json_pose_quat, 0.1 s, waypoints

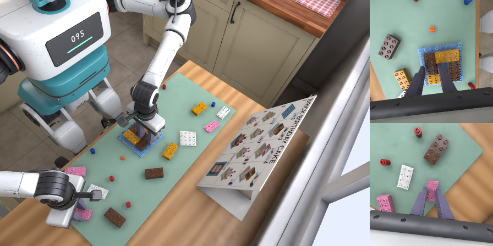R 432 -351 27, 0 0 -100, 45 -89 0, 25. L 431 -25 44, 0 0 -100, -100 7 0, 36. Base. Camera 723 -365 866, -22 50 -84, 82 56 12
{"right": {"position": [0.432, -0.351, 0.027], "rotation": [0.001, 0.973, 0.232, 0.000], "gripper": 0.025}, "left": {"position": [0.431, -0.025, 0.044], "rotation": [0.000, 0.683, -0.730, 0.001], "gripper": 0.036}, "base": [0.000, 0.000, 0.000]}

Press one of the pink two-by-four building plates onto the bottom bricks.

{"right": {"position": [0.432, -0.340, 0.038], "rotation": [-0.001, 0.974, 0.228, 0.001], "gripper": 0.000}, "left": {"position": [0.437, -0.014, 0.056], "rotation": [-0.001, 0.683, -0.730, -0.002]}}
